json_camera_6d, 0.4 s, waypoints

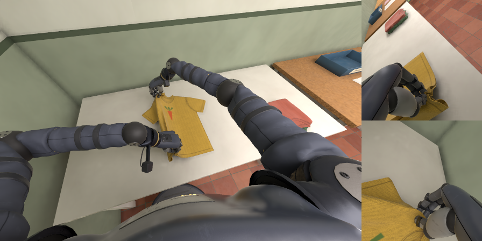R -140 -149 737, 0 57 82, -99 -10 6, 0, tips 17 44 122, 22 59 125, 3 59 124, -13 55 122, -28 57 109. L -35 138 536, 0 57 82, -96 23 -16, 0, tips 14 -47 121, 18 -59 126, 4 -55 124, -12 -52 122, -28 -54 109. Base. Head -13 55. Camera 598, 0 -57 -82
{"right": {"position": [-0.140, -0.149, 0.737], "rotation": [-0.115, 0.819, -0.562, -0.993, -0.096, 0.063], "gripper": 0.000, "thumb": [0.017, 0.044, 0.122], "index": [0.022, 0.059, 0.125], "middle": [0.003, 0.059, 0.124], "ring": [-0.013, 0.055, 0.122], "little": [-0.028, 0.057, 0.109]}, "left": {"position": [-0.035, 0.138, 0.536], "rotation": [0.280, 0.791, -0.545, -0.960, 0.231, -0.158], "gripper": 0.000, "thumb": [0.014, -0.047, 0.121], "index": [0.018, -0.059, 0.126], "middle": [0.004, -0.055, 0.124], "ring": [-0.012, -0.052, 0.122], "little": [-0.028, -0.054, 0.109]}, "base": [0.000, 0.000, 0.000], "head": [-0.231, 0.966]}

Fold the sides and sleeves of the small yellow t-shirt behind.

{"right": {"position": [-0.140, -0.175, 0.694], "rotation": [-0.115, 0.818, -0.563, -0.993, -0.096, 0.063], "gripper": 0.000, "thumb": [0.020, 0.070, 0.109], "index": [0.020, 0.042, 0.118], "middle": [0.004, 0.051, 0.121], "ring": [-0.013, 0.054, 0.122], "little": [-0.028, 0.056, 0.109]}, "left": {"position": [-0.034, 0.112, 0.493], "rotation": [0.280, 0.790, -0.546, -0.960, 0.230, -0.159], "gripper": 0.000, "thumb": [0.019, -0.070, 0.109], "index": [0.019, -0.039, 0.118], "middle": [0.004, -0.048, 0.121], "ring": [-0.012, -0.051, 0.122], "little": [-0.028, -0.053, 0.109]}, "base": [0.000, 0.000, 0.000], "head": [-0.231, 0.966]}
